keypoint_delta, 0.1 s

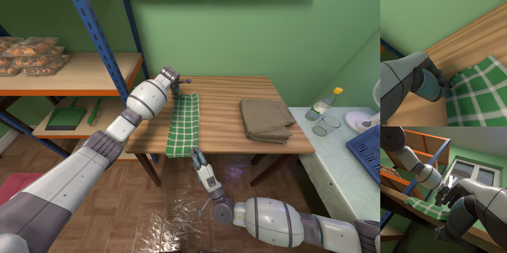R 20 627 295, -40 33 86, -14 -94 30, 71, tips 21 12 153, 30 103 154, 6 103 154. L -98 594 733, 0 100 0, 16 0 -99, 0, tips 21 -49 153, 31 -64 155, 6 -56 152. Base. Head 0 52. Camera 1385, 0 78 62, 100 0 0

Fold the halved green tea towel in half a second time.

R500500501499496501501505498t500500500i500500500m500500500 L500501501500499499500499499t505463483i497528486m501506496 B500500500
